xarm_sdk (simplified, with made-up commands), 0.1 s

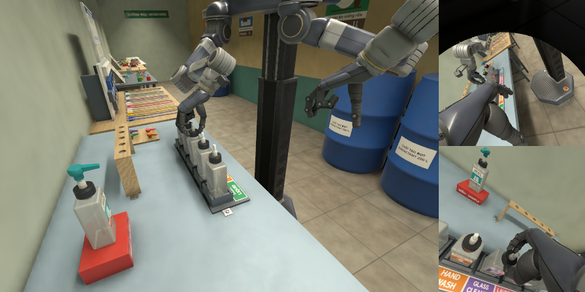R 446 102 950, 0 0 -100, 93 -37 0, 27, tips 14 26 124, 24 68 125, 6 68 125, -10 43 56, -22 42 51. L 242 450 1036, -1 0 -100, 0 100 0, 94, tips 15 8 124, 24 -101 125, 6 -101 125, -10 -40 66, -21 -39 60. Base. Camera 759 663 1222, -53 -71 -46, -79 62 -5
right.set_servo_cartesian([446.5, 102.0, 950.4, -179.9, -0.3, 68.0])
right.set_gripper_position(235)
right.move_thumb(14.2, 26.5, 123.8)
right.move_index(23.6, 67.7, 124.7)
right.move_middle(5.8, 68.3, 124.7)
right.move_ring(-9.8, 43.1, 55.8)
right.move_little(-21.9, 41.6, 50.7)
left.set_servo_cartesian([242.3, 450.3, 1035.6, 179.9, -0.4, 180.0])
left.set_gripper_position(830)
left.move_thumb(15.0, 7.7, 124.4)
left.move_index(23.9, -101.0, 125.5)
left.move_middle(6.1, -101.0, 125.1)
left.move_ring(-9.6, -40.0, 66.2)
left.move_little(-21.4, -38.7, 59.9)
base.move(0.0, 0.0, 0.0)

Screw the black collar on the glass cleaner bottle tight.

right.set_servo_cartesian([446.3, 101.1, 949.7, -180.3, 0.1, 67.5])
right.set_gripper_position(238)
right.move_thumb(14.2, 25.5, 123.8)
right.move_index(23.6, 68.7, 124.7)
right.move_middle(5.8, 69.3, 124.7)
right.move_ring(-9.9, 43.4, 55.6)
right.move_little(-21.5, 41.6, 50.7)
left.set_servo_cartesian([242.3, 450.0, 1035.9, 179.9, -0.3, 180.0])
left.set_gripper_position(831)
left.move_thumb(15.0, 7.9, 124.6)
left.move_index(23.8, -100.6, 125.5)
left.move_middle(6.0, -101.2, 125.1)
left.move_ring(-9.6, -39.9, 66.1)
left.move_little(-21.2, -38.6, 59.9)
